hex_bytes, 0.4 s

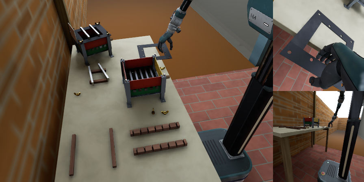R 192 780 1283, 20 98 -2, -97 20 -14, 53, tips 15 13 125, 21 81 125, 4 81 126, -13 81 122, -27 83 109. Base. Camera 1594, -3 68 73, 100 4 0

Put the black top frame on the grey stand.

85E80C80F99883882074D800800800800800800800800800800800800800800800800800800
